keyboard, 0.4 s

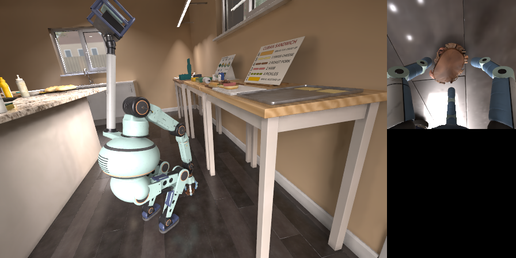R -113 1001 1270, 0 100 0, 90 0 -45, 86, tips 0 -51 147, 44 25 146, -44 25 147. Base. Camera 1028, -3 32 95, 100 9 0

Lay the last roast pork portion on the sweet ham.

> f15
